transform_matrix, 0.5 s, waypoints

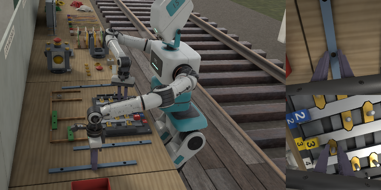R 320 -42 46, 0 0 -100, 91 -42 0, 22. L 559 461 13, 1 0 -100, -2 -100 0, 24. Base. Camera 729 1620 953, -27 -85 -44, -96 27 7
right matrix: 0.417 0.909 0.002 0.320 0.909 -0.417 0.004 -0.042 0.005 0.000 -1.000 0.046; gripper: 0.022
left matrix: 1.000 -0.024 0.008 0.559 -0.024 -1.000 0.000 0.461 0.008 0.000 -1.000 0.013; gripper: 0.024
base: 0.000 0.000 0.000

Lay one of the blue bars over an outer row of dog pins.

right matrix: 0.433 0.902 0.002 0.322 0.902 -0.433 0.004 -0.047 0.004 0.000 -1.000 0.075; gripper: 0.038
left matrix: 0.998 -0.063 0.006 0.557 -0.063 -0.998 0.000 0.455 0.006 0.000 -1.000 0.051; gripper: 0.000
